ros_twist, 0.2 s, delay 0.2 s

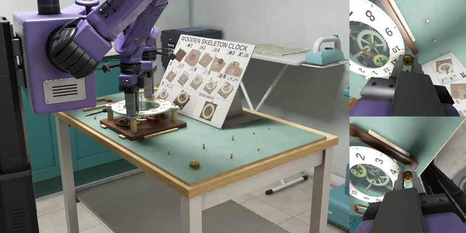R 271 -28 98, -1 0 -100, -61 -79 0, 24. L 395 161 98, 0 0 -100, 51 86 0, 25. Base. Camera -139 -1334 501, 37 88 -30, 92 -40 -2

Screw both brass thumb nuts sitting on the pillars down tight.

right_twist: {linear: {x: -0.002, y: 0.003, z: 0.000}, angular: {x: 0.00, y: 0.00, z: 0.23}}
right_gripper: {position: 0.039}
left_twist: {linear: {x: -0.003, y: -0.003, z: 0.000}, angular: {x: 0.00, y: 0.00, z: 0.24}}
left_gripper: {position: 0.040}
cmd_vel: {linear: {x: 0.000, y: 0.000}, angular: {z: 0.00}}
